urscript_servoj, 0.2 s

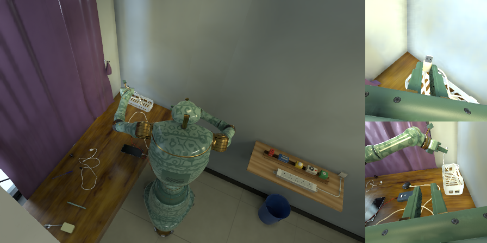R joints 58 26 -75 95 -71 23 -67, 472 100 488, 14 97 -18, 99 -14 2, 19. L joints 35 43 -14 77 44 -53 32, 651 496 430, 80 16 -57, 20 -98 0, 14. Torso joints 345. Base. Camera -886 57 2120, 61 -3 -80, 11 -99 12
servoj([1.0178, 0.4493, -1.3046, 1.6557, -1.2433, 0.4014, -1.1717]) # right
rq_move(212) # right
servoj([0.6035, 0.7495, -0.2514, 1.3418, 0.7750, -0.9208, 0.5552]) # left
rq_move(222) # left
set_torso([0.345])
set_base([0.000, 0.000, 0.0000])

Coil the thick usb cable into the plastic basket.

servoj([0.6317, 0.7180, -0.2571, 1.3128, 0.7497, -0.9786, 0.6009]) # left
rq_move(244) # left
set_base([0.000, 0.000, -0.0001])
